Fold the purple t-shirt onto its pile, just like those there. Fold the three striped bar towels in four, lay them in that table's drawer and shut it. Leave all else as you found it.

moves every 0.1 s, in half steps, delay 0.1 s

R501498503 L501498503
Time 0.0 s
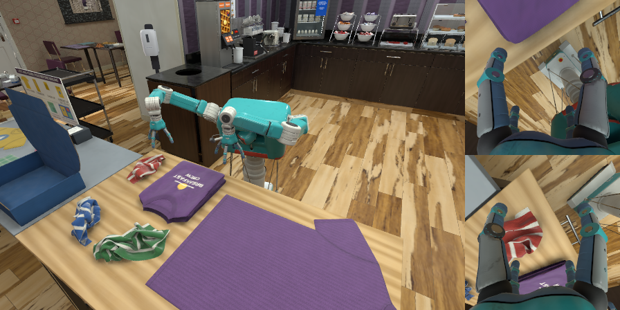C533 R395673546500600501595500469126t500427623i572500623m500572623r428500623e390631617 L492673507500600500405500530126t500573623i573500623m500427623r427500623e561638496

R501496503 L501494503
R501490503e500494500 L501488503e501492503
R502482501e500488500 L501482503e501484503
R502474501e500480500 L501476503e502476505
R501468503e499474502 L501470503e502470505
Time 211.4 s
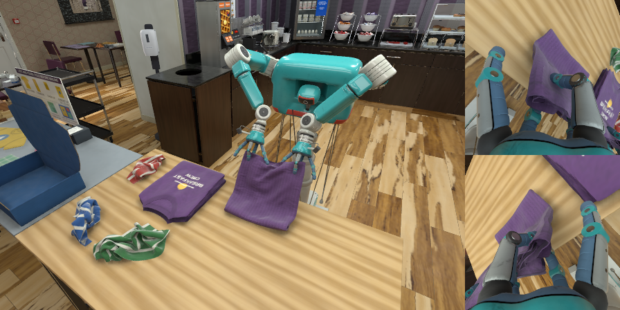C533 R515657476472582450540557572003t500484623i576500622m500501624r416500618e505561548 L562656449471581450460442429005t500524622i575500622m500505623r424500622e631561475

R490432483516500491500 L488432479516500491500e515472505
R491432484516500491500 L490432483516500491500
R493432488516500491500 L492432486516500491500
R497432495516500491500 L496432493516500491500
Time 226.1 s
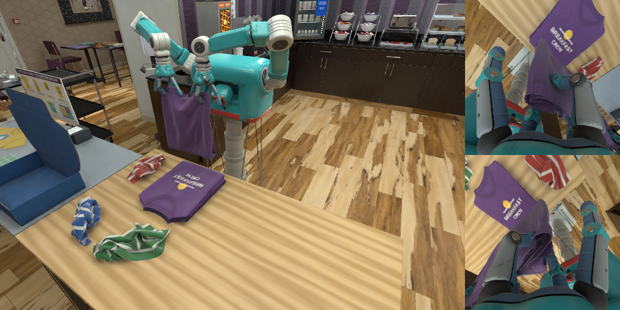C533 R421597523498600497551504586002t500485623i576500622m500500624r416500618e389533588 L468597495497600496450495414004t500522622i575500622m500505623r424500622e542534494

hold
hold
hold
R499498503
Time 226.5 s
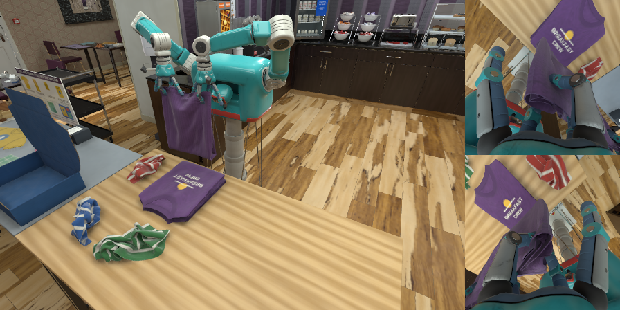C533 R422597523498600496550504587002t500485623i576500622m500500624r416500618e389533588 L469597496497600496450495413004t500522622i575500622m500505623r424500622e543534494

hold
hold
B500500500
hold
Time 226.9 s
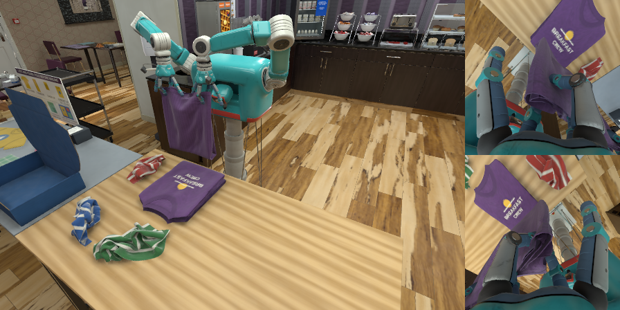C533 R422597523498600496550504587002t500485623i576500622m500500624r416500618e389533588 L470597496497600496450495413004t500522622i575500622m500505623r424500622e543534494

E500506
E500524
E500548
E500560
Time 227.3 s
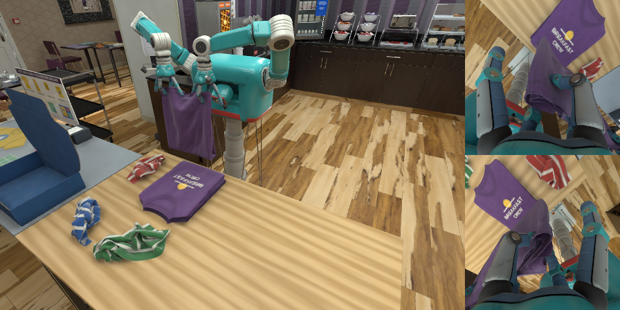C533 R422597523498600496550504587002t500485623i576500622m500500624r416500618e389533588 L470597496497600496450495413004t500522622i575500622m500505623r424500622e543534494

E500551
hold
hold
hold
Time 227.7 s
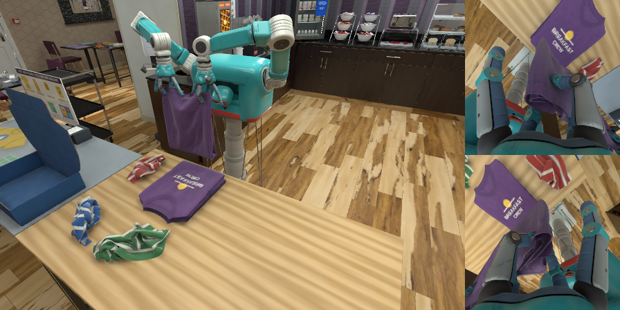C533 R422597523498600496550504587002t500485623i576500622m500500624r416500618e389533588 L470597496497600496450495413004t500522622i575500622m500505623r424500622e543534494

hold
hold
hold
hold
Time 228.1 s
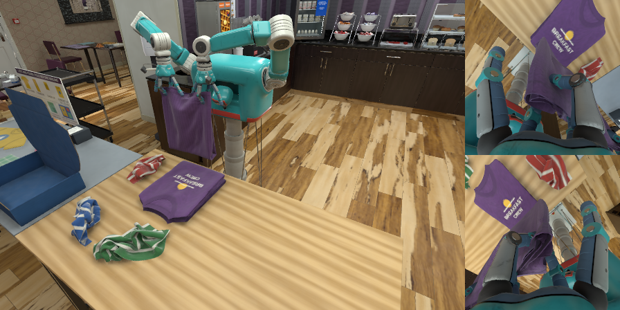C533 R422597523498600496550504587002t500485623i576500622m500500624r416500618e389533588 L470597496497600496450495413004t500522622i575500622m500505623r424500622e543534494

R508496502 L508498502
R517494501 L515500502
R526490501 L524502502
R529488502 L532504502
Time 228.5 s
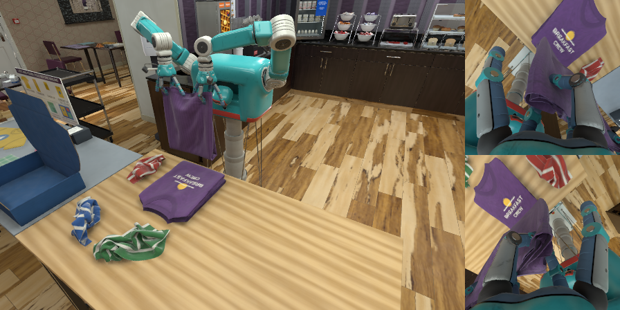C533 R425596523498600496550504587002t500485623i576500622m500500624r416500618e390532587 L472597496497600496450495413004t500522622i575500622m500505623r424500622e545534494

R531488500498498501500 L532504502
R531490500 L530502503500498500500
R529490502 L529502502
R524492502 L526502501
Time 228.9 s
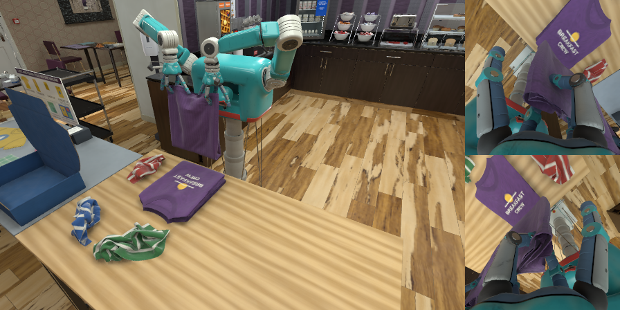C533 R431595523498600496549505587002t500485623i576500622m500500624r416500618e394530585 L479599496497600496451495413004t500522622i575500622m500505623r424500622e552534493

R519492500 L520502502
R514492501 L515500502497498499500
R508494502
R504496502500498500500
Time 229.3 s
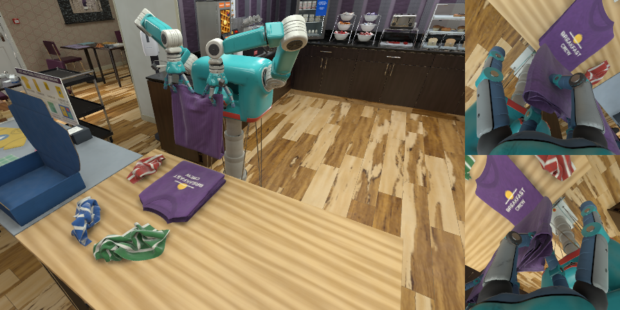C533 R434594523498600496549505587002t500485623i576500622m500500624r416500618e395530584 L482599496497600495452494413004t500522622i575500622m500505623r424500622e554534493

hold
hold
hold
hold
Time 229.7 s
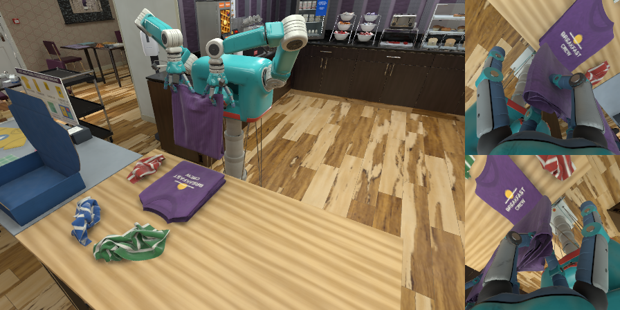C533 R435594523498600496549505587002t500485623i576500622m500500624r416500618e395530584 L482599496497600495452495413004t500522622i575500622m500505623r424500622e554534493

hold
R499498503
hold
hold
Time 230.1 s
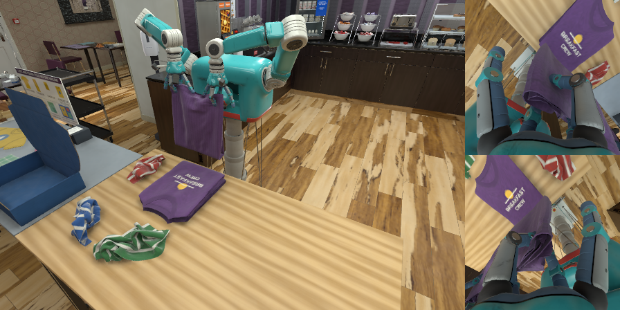C533 R434594523498600496549505587002t500485623i576500622m500500624r416500618e395530584 L482599496497600495452495413004t500522622i575500622m500505623r424500622e554534493

hold
L503498501
R501506502e491520496 L503508501e502524487
R501522502e479546489 L501524502e503556473
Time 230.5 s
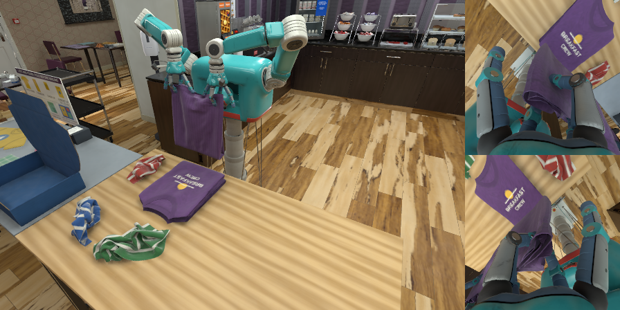C533 R435595523498600495549505587002t500485623i576500622m500500624r416500618e394531584 L482600496497600495452494413004t500522622i575500622m500505623r424500622e554536492

R498540501e475566485 L500538500e499574468
R497548499e474572483 L500548500e499578468
R501546502e479568484 L501546502e498574473
R502540503e484562489 L501540502500500500500e498568480
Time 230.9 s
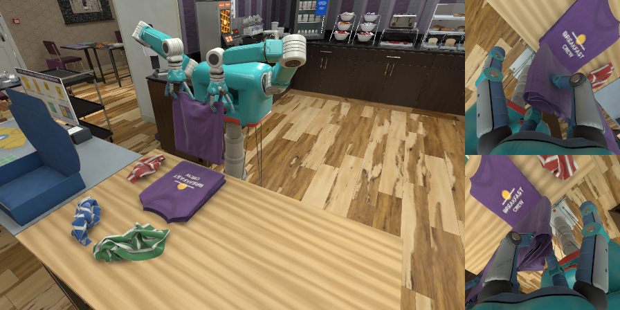C533 R434605522498600496549505587002t500485623i576500622m500500624r416500618e389546580 L482610496498600495452495413004t500522622i575500622m500505623r424500622e554552485

R502536503e486560492 L501538502e499564482
R499538503e484562489 L501540502e498568480
R499536503e483562487 L501536502e497570479
R501528502e486560488 L501526502e496566481
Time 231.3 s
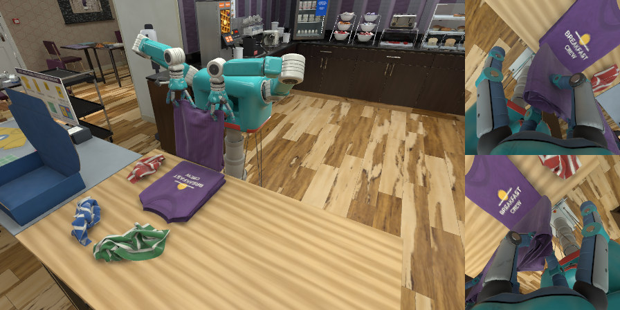C533 R434614523497600496549505587002t500485623i576500622m500500624r416500618e386559578 L482619496497600495452495413004t500522622i575500622m500505623r424500622e553567481

Re489548490 L502512503e496552486
Le498526492
hold
hold
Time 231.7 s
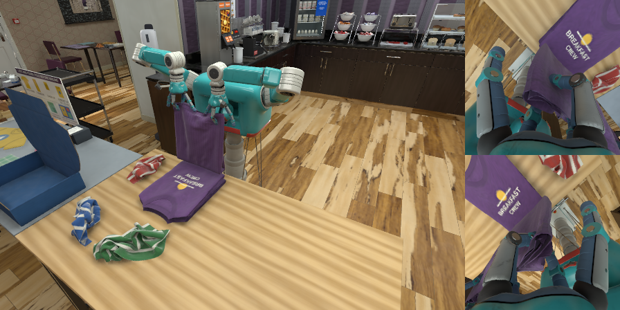C533 R434616523497600496549505587002t500485623i576500622m500500624r416500618e385565576 L482621496497600495452495413004t500522622i575500622m500505623r424500622e553574479

hold
hold
hold
hold
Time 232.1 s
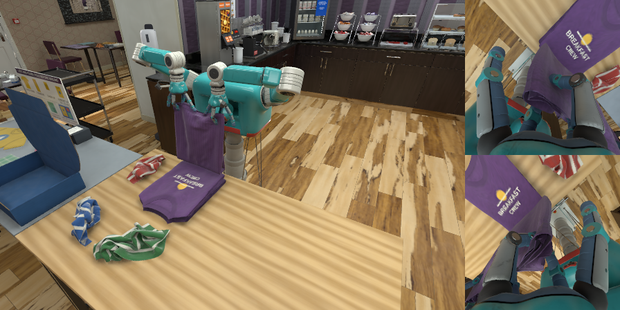C533 R434616523497600496548505587002t500485623i576500622m500500624r416500618e385565576 L482621496498600496452495413004t500522622i575500622m500505623r424500622e553574479

hold
hold
hold
R509500499 L511500498
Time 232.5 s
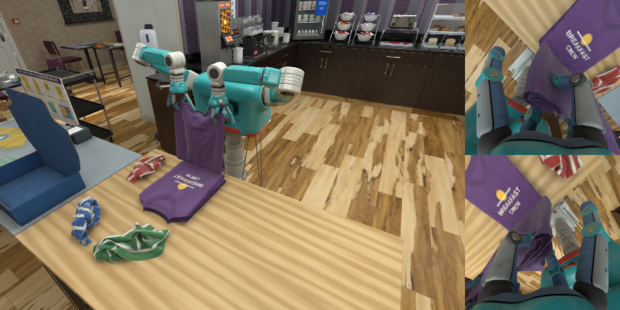C533 R434616523498600496548505587002t500485623i576500622m500500624r416500618e385565576 L482621496498600496452495413004t500522622i575500622m500505623r424500622e553574479

R517506497 L517504497
R512514493 L513514495
R502522492 L502522492
R493524488 L493524488500502500500
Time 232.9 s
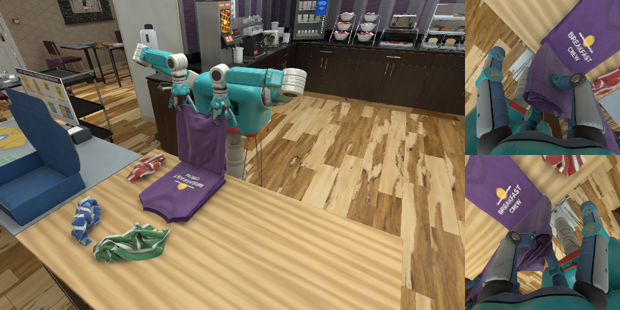C533 R436619521497600496548505587002t500485623i576500622m500500624r416500618e386567574 L484624494497600495452495413004t500522622i575500622m500505623r424500622e555575479

R490522483 L491520485502502499500
R489518478502500499500 L490516480
R486514476503500498500 L488514477502498499500
R485514474 L485514474503498498500
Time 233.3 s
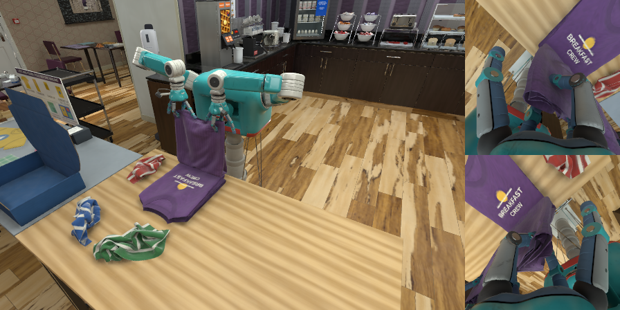C533 R434624516498600497549503587002t500485623i576500622m500500624r416500618e386570571 L482629490498600497451496413004t500522622i575500622m500505623r424500622e553579477

R484514473502500499500 L485512474
R486514473502500499500 L487514478502500499500
R488514477502500499500 L488514479
R487516478 L488514479502500499500
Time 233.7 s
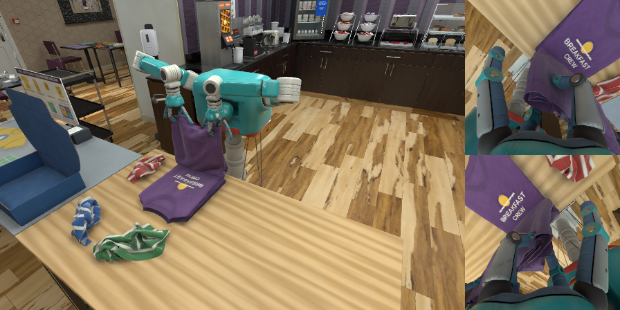C533 R430628510499600499549501587002t500485623i576500622m500500624r416500618e386573568 L478633485500600499451499413004t500522622i575500622m500505623r424500622e550581476

R486516476502500499500 L488514477
R486516476 L489516478
R487516478 L488516479500500500500
R488516479499500498500 L488514479502500499500
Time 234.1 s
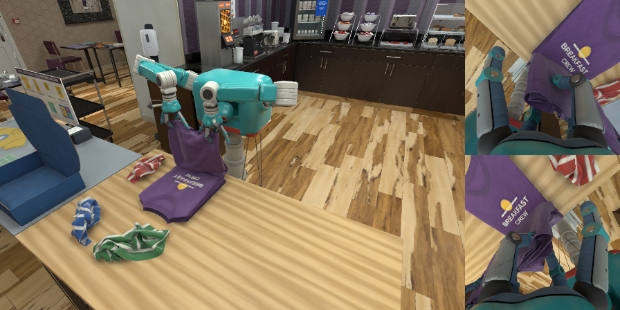C533 R427632505500600500549500587002t500485623i576500622m500500624r416500618e387577565 L475637479500600500451500413004t500522622i575500622m500505623r424500622e547584475

R488516477501500497500 L488514479
R488516477502500499500 L488516479503500501500
R487516478 L489516478
R488516479502500499500 L490516480
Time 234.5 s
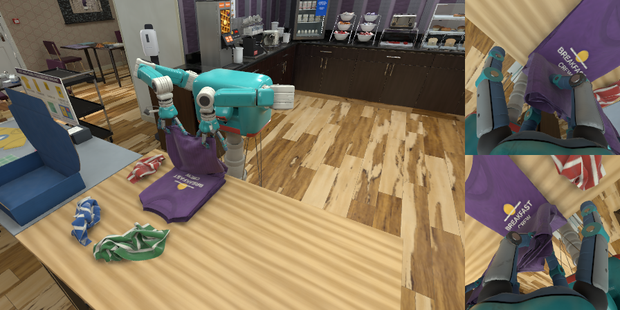C533 R424636500501600501549499587002t500485623i576500622m500500624r416500618e388581562 L473641474500600502451502413004t500522622i575500622m500505623r424500622e545587474

R487518478 L489516481502500499500
R487518478502500499500 L488516479
R487518478 L489516478
R489518478502500499500 L489516481502500499500
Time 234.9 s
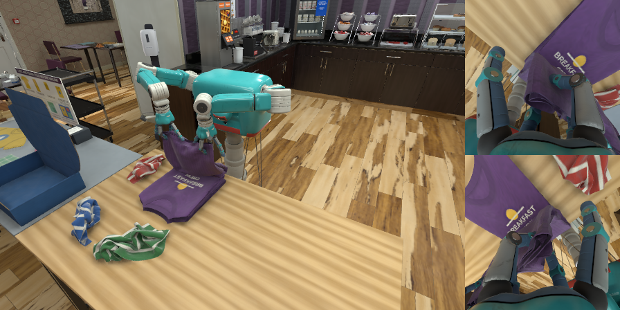C533 R421641494502600503549497587002t500485623i576500622m500501624r416500618e389585558 L470645469501600503451503413004t500522622i575500622m500505623r424500622e542590473

R489518478 L489516481
R488518479 L488518479
R488518479502500499500 L488518479502500499500
R488518479 L489516481
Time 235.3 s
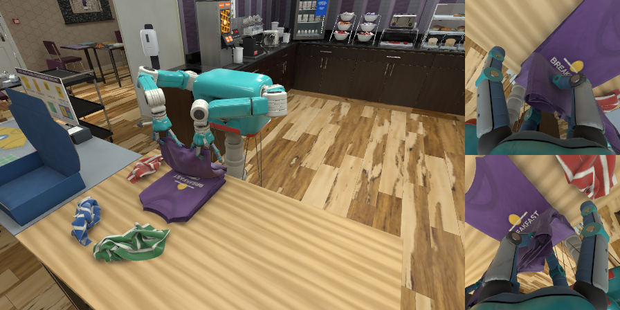C533 R418645489502600504549495587002t500485623i576500622m500501624r416500618e392589555 L467649465502600505451505413004t500522622i575500622m500505623r424500622e538594473

R489520478502500499500 L490516480
R489518481 L491516482500498500500
R491514485 L492514486502498499500
R493510488500500500500 L493510488
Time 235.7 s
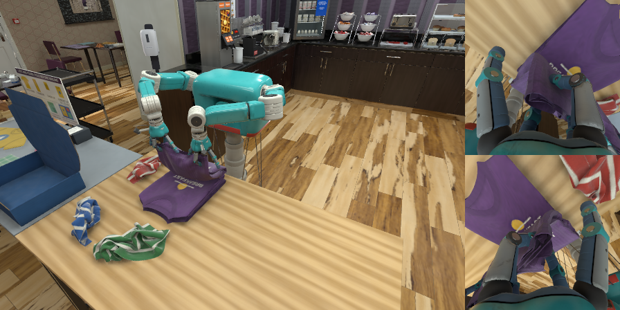C533 R416650485503600505549494587002t500485623i576500622m500501624r416500618e395593552 L465653461503600506451506413004t500522622i575500622m500505623r424500622e534597473

R495508491 L495506491
L498502497
R500498500500500500500
hold
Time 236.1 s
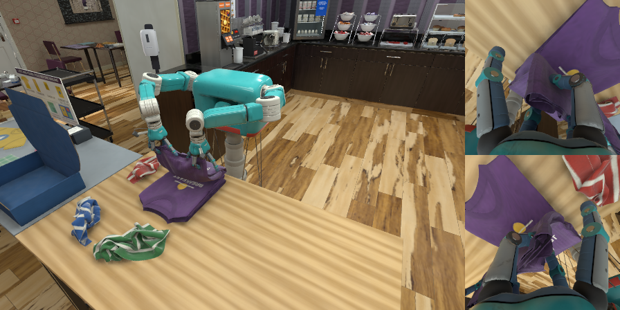C533 R415651483503600505549494587002t500485623i576500622m500501624r416500618e396595551 L464655459503600506451507413004t500522622i575500622m500505623r424500622e533598473

hold
L501496502500500500500
hold
R502496503 L502496503
R503496505 L503496505 B501500500
R502496508 L504496507 B503500500
R503498510 L502498508 B504500501
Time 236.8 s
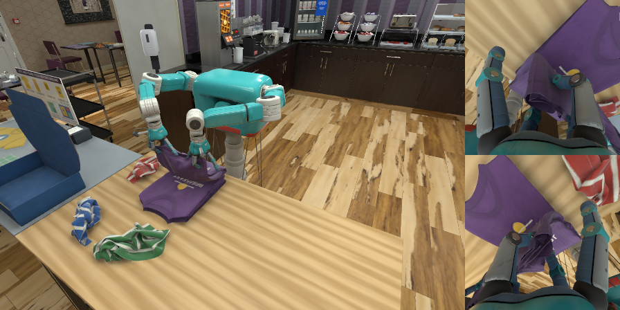C533 R415651484503600505549494587002t500485623i576500622m500501624r416500618e396595551 L464654460503600506451507413004t500522622i575500622m500505623r424500622e533598473

R506498510 L506498510 B505500501
R508496514 L509496515 B507500502
R510494517 L510496517 B509500503
R511496519 L510498517 B510500503
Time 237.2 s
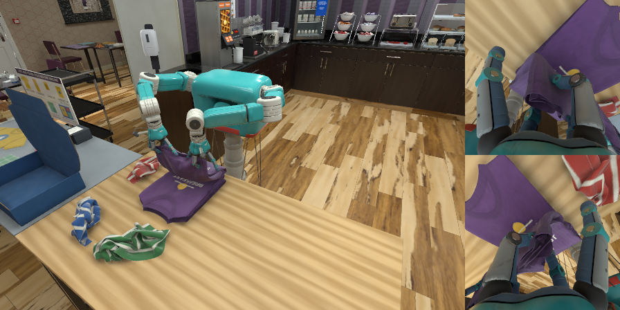C533 R416651484503600505548494587002t500485623i576500622m500501624r416500618e392593550 L465654460503600506452507413004t500522622i575500622m500505623r424500622e534597470

R510498522 L512498521 B511500503
R511496526500502500500 L511496526500502500500 B512500502
R512496528 L511496526 B514501502
R512496528 L511496526 B514501503
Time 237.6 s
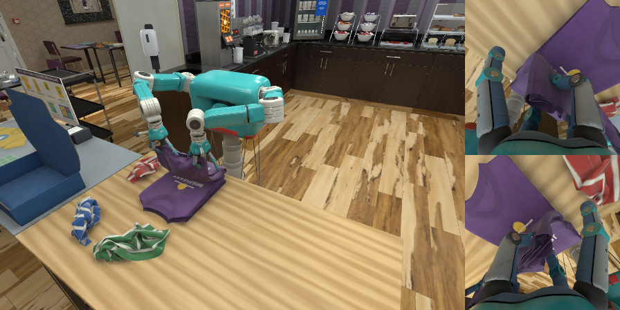C533 R416651483503600505548494587002t500485623i576500622m500501624r416500618e386591547 L465654460503600506451507413004t500522622i575500622m500505623r424500622e535596465

R512498528 L513498527 B515501502
R512496532500502500500 L513496531500502500500 B516501501
R513496534 L511496531 B516501501
R512496533 L510498529e510490501 B516501501
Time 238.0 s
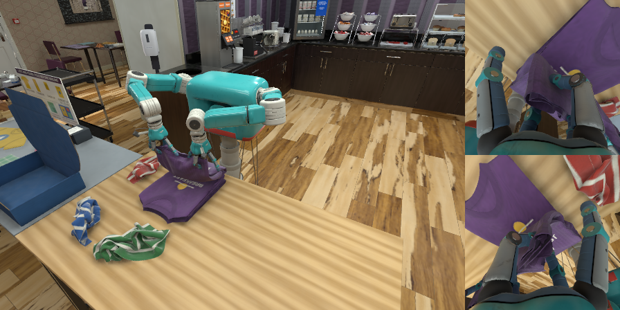C533 R416651483503600506548494587002t500485623i576500622m500501624r416500618e379590543 L465654459503600506452507413004t500522622i575500622m500505623r424500622e536595460

R514496533 L513498532 B517501501
R514496533500502500500 L514496533500502500500 B517501501
R513498532 L512496530 B516502501
R513496532 L512496530 B516502501
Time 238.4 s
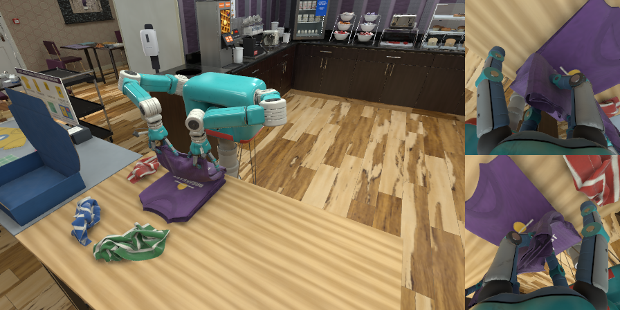C533 R416651483503600506548494587002t500485623i576500622m500501624r416500618e373588539 L465654459503600506452507413004t500522622i575500622m500505623r424500622e536593454

R514496533 L512498530 B516502500
R511496533500502500500 L511498528 B515502499
R510498531 L510496526500502500500 B514502499
R511498528 L512496526 B514502499
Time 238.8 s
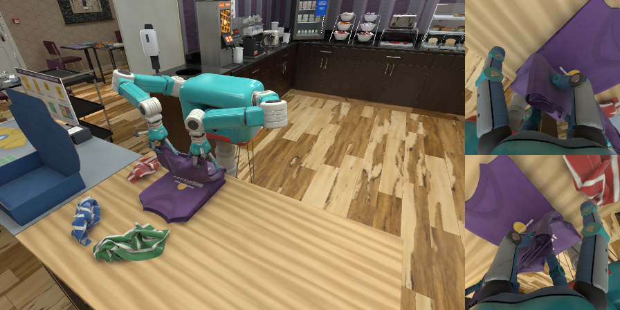C533 R416651484503600506548494587002t500485623i576500622m500501624r416500618e367586535 L465655459503600506452507413004t500522622i575500622m500505623r424500622e535593449

R511496524 L511496524 B513502499
R510496522 L510498522 B512502499
R510496522500502500500 L509496520 B510502499
R508496519 L508496519 B509502499
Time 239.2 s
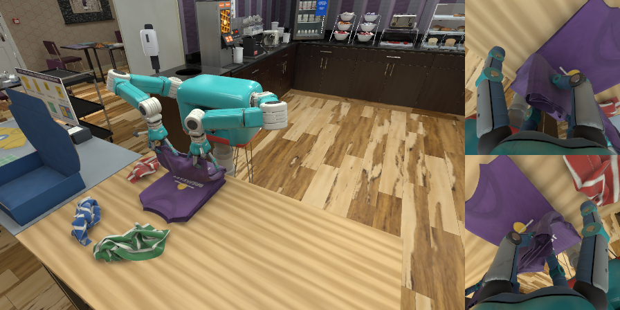C533 R416651483503600506549494587002t500485623i576500622m500501624r416500618e364585531 L465655459503600506452507413004t500522622i575500622m500505623r424500622e534592445

R507496517 L507496517500502500500 B508502500
R505498513 L507498512 B507502500
R505498509 L505498509 B505502500
R506496506 L504498507 B503502501
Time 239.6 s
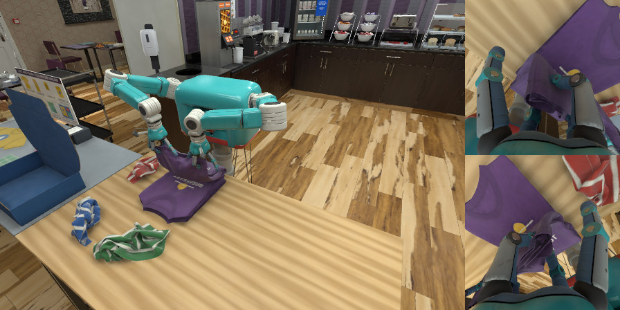C533 R415651483503600506549494587002t500485623i576500622m500501624r416500618e362584529 L464655459503600506451507413004t500522622i575500622m500505623r424500622e533592442

L503496505
L504496503
hold
R501498502
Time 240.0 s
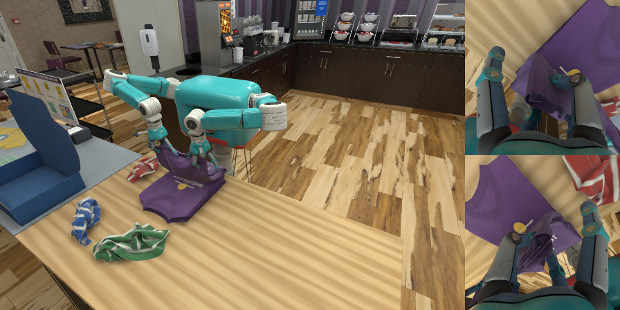C533 R416651483503600506549494587002t500485623i576500622m500501624r416500618e362584529 L465654459503600506451507413004t500522622i575500622m500505623r424500622e533592442

hold
hold
B500500500
R500498500 L500498500
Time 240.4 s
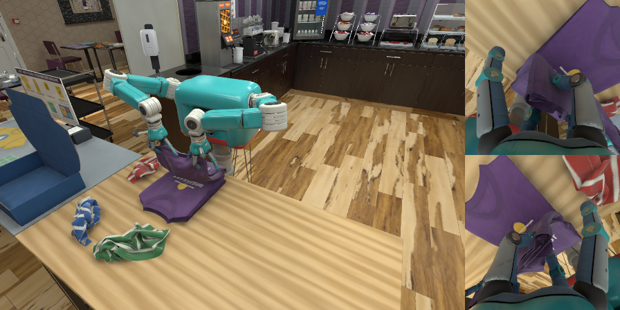C533 R416651483503600506549494587002t500485623i576500622m500501624r416500618e362584529 L465654459503600506451507413004t500522622i575500622m500505623r424500622e533592442

R496502493502500499500 L496502493502500499500
R491506487 L492506486
R487510480504500498500 L488510482504500498500
R485514476504500498500 L486512478504500498500
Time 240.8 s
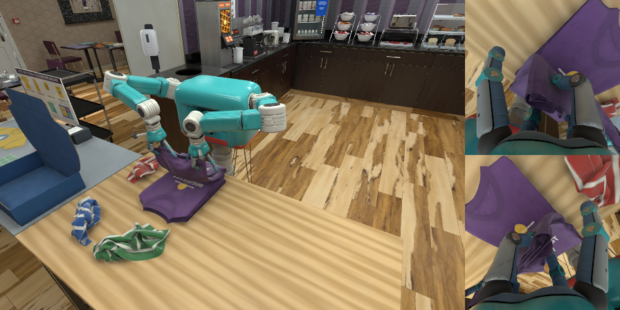C533 R414653480504600507549492587002t500485623i576500622m500501624r416500618e362586528 L463656457504600508451509413004t500522622i575500622m500505623r424500622e532594441

R486516474504500498500 L485514476504500498500
R486516474504500498500 L487514475504498498500
R485516476505500497500 L488514477504498498500
R486516478 L486514478504500498500
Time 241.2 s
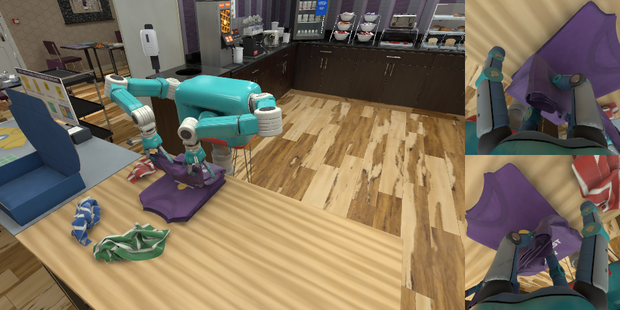C533 R410657475506599511549488587002t500485623i576500622m500501624r416500618e363591525 L460660451506599511452512413004t500522622i575500622m500505623r424500622e528597441

R488516477504500498500 L487516480504500498500
R488518477504500498500 L489516479504500498500
R489520479505500497500 L489516479503500496500
R487518480 L487516480503500496500
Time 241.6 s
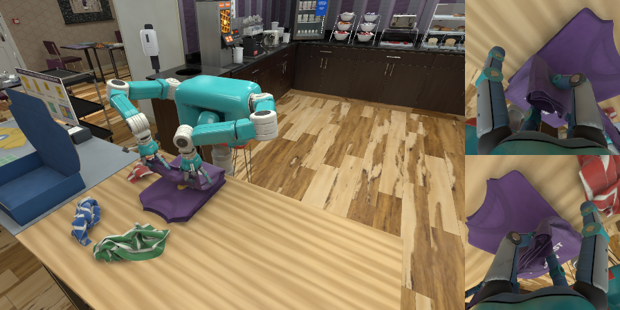C533 R408661469508599514548484586002t500485623i576500622m500501624r416500618e365595522 L457664446508599514452516414004t500522622i575500622m500505623r424500622e524600441

R487520480503500496500 L490516481504498498500
R489520479504500495500 L490518481505500497500
R490522481507500496500 L490520481505500497500
R490522481507500496500 L489520483505500497500
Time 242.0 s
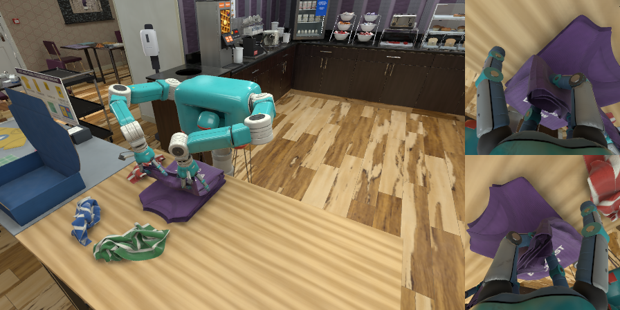C533 R405667465510598518548479585002t500485623i576500622m500501624r416500618e368601519 L454668442510598518452520415004t500522622i575500622m500505623r424500622e520604441

R490522481505500497500 L491520482505500497500
R490524481505500497500 L491520482505500497500
R490524481505500497500 L491522482505500497500
R491524482505500497500 L491522482505500497500
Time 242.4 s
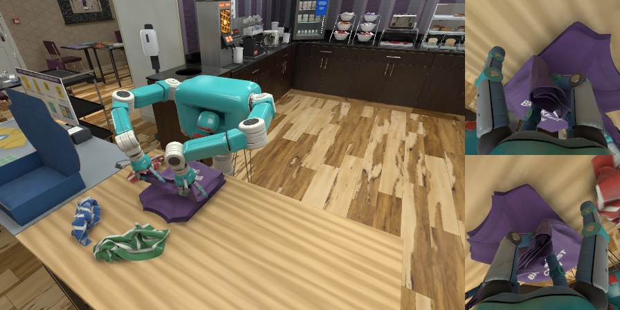C533 R403672460513597523547474584002t500485623i576500622m500501624r416500618e372607515 L452674438512597522453525416004t500522622i575500622m500505623r424500622e515609441

R489526483507500496500 L491522482507500496500
R489526483507500496500 L491520484507500496500
R491526482507500496500 L490522485507498496500
R491524482507500496500 L491522484507498496500
